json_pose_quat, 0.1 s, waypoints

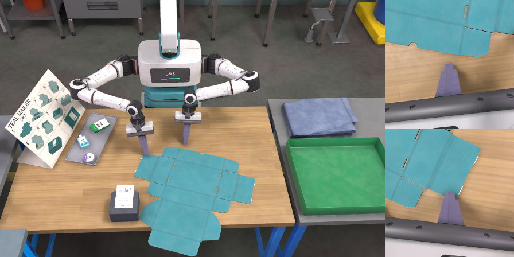R 479 -129 18, 27 15 -95, 0 -99 -16, 0. L 411 70 16, 31 -9 -95, 0 -99 10, 0. Base. Camera 1663 7 1491, -67 5 -74, 5 100 2
{"right": {"position": [0.479, -0.129, 0.018], "rotation": [0.079, -0.987, 0.010, -0.138], "gripper": 0.000}, "left": {"position": [0.411, 0.070, 0.016], "rotation": [0.049, 0.987, 0.009, 0.154], "gripper": 0.000}, "base": [0.000, 0.000, 0.000]}

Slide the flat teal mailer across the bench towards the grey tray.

{"right": {"position": [0.476, -0.134, 0.012], "rotation": [0.067, -0.989, 0.013, -0.130]}, "left": {"position": [0.408, 0.068, 0.013], "rotation": [0.053, 0.988, 0.009, 0.147]}}
